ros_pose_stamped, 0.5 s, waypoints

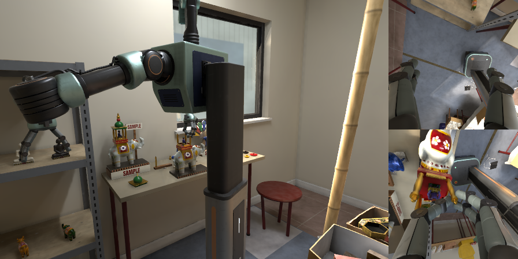R 351 -353 268, -20 30 -93, -98 0 21, 2, tips 0 -10 145, 12 12 147, -12 6 145. L 406 448 339, 1 -1 -100, 0 -100 1, 126, tips 0 75 145, 12 -74 147, -12 -74 147. Base. Camera -504 744 550, 59 -79 -17, -81 -59 -2
right_pose: {position: {x: 0.3514, y: -0.3532, z: 0.2682}, orientation: {x: -0.683, y: 0.708, z: 0.178, w: 0.032}}
right_gripper: {position: 0.0020}
right_thumb: {thumb_x: 0.0000, thumb_y: -0.0098, thumb_z: 0.1452}
right_index: {index_x: 0.0115, index_y: 0.0124, index_z: 0.1466}
right_middle: {middle_x: -0.0115, middle_y: 0.0061, middle_z: 0.1449}
left_pose: {position: {x: 0.4062, y: 0.4483, z: 0.3386}, orientation: {x: 1.000, y: 0.001, z: 0.004, w: 0.003}}
left_gripper: {position: 0.1261}
left_thumb: {thumb_x: 0.0000, thumb_y: 0.0751, thumb_z: 0.1455}
left_index: {index_x: 0.0115, index_y: -0.0741, index_z: 0.1465}
left_middle: {middle_x: -0.0115, middle_y: -0.0741, middle_z: 0.1465}
base: {forward: 0.0000, left: 0.0000, turn_left: 0.000}

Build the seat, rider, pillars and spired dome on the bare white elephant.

right_pose: {position: {x: 0.3510, y: -0.3534, z: 0.2684}, orientation: {x: -0.683, y: 0.708, z: 0.178, w: 0.032}}
right_gripper: {position: 0.0119}
right_thumb: {thumb_x: 0.0000, thumb_y: -0.0152, thumb_z: 0.1455}
right_index: {index_x: 0.0115, index_y: 0.0179, index_z: 0.1469}
right_middle: {middle_x: -0.0115, middle_y: 0.0120, middle_z: 0.1448}
left_pose: {position: {x: 0.4058, y: 0.4481, z: 0.3389}, orientation: {x: 1.000, y: 0.001, z: 0.004, w: 0.003}}
base: {forward: 0.0000, left: 0.0002, turn_left: 0.000}
